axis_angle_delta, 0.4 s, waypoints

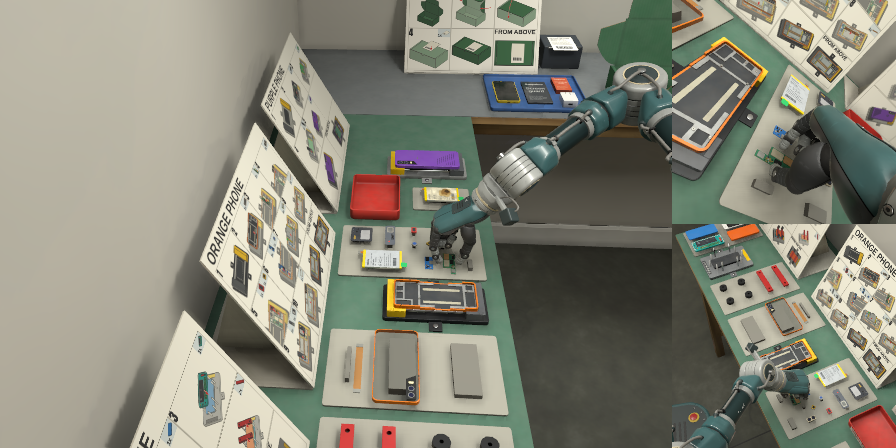R 507 -189 15, 0 0 -100, 98 22 0, 12, tips 15 28 124, 15 66 126, 6 44 74, -10 40 66, -21 39 59. Base. Camera 379 825 833, 27 -76 -59, -94 -33 -2

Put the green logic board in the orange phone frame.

position: 0.0 -0.1 -0.1; rotation: -0.41 0.86 -0.30 0.2; gripper: 0.2; thumb: 0.0 0.6 0.0; index: 0.1 -0.8 0.0; middle: 0.0 0.0 0.0; ring: 0.0 0.0 0.0; little: 0.0 0.0 0.0
base: 0.0 0.0 0.0
